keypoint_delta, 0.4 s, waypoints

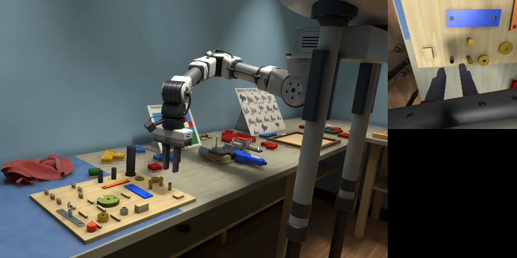R -47 311 916, 0 100 0, -84 0 55, 25. Base. Camera 397, 1 20 98, 100 -7 0

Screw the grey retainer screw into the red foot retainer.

R502545500499500499499500499 B500500500
